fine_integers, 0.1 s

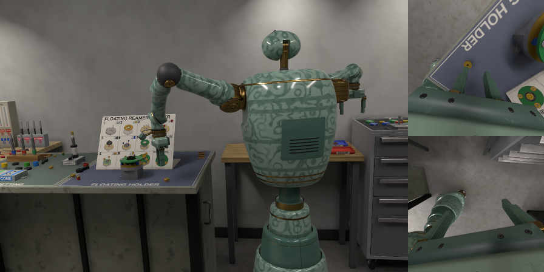R 320 -477 224, 0 0 -100, 0 -100 0, 110. L 132 562 89, 0 1 -100, 96 29 0, 34. Base. Camera -1421 539 511, 97 -12 -20, -13 -99 -6
32011,-47664,22362,31410,-2,-15,11000,13169,56156,8925,-18610,-25201,-78,3362,0,0,0

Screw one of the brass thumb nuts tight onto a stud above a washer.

32019,-47675,22395,31400,-2,-10,11000,12320,54624,8092,-16612,-26642,7,3362,-3,4,2
